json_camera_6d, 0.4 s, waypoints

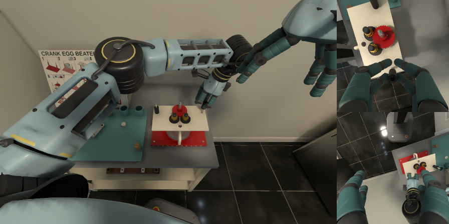R 219 -69 267, 0 63 78, -95 -23 19, 112, tips 19 -66 131, 19 66 131, -19 66 131, -19 -66 131. L 135 -43 540, -25 55 80, 27 -75 60, 3, tips 19 10 129, 19 -9 128, -19 -16 131, -19 15 131. Base. Camera 586, 0 -63 -78
{"right": {"position": [0.219, -0.069, 0.267], "rotation": [-0.302, 0.743, -0.597, -0.953, -0.235, 0.190], "gripper": 0.112, "thumb": [0.019, -0.066, 0.131], "index": [0.019, 0.066, 0.131], "middle": [-0.019, 0.066, 0.131], "ring": [-0.019, -0.066, 0.131]}, "left": {"position": [0.135, -0.043, 0.540], "rotation": [-0.932, -0.361, -0.039, 0.267, -0.754, 0.601], "gripper": 0.003, "thumb": [0.019, 0.010, 0.129], "index": [0.019, -0.009, 0.128], "middle": [-0.019, -0.016, 0.131], "ring": [-0.019, 0.015, 0.131]}, "base": [0.000, 0.000, 0.000]}

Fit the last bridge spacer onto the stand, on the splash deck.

{"right": {"position": [0.219, -0.069, 0.267], "rotation": [-0.302, 0.742, -0.598, -0.953, -0.234, 0.191], "gripper": 0.112, "thumb": [0.019, -0.066, 0.131], "index": [0.019, 0.066, 0.131], "middle": [-0.019, 0.066, 0.131], "ring": [-0.019, -0.066, 0.131]}, "left": {"position": [0.135, -0.023, 0.565], "rotation": [-0.932, -0.360, -0.038, 0.267, -0.754, 0.600], "gripper": 0.003, "thumb": [0.019, 0.010, 0.128], "index": [0.019, -0.009, 0.128], "middle": [-0.019, -0.008, 0.128], "ring": [-0.019, 0.006, 0.128]}, "base": [0.000, 0.000, 0.000]}
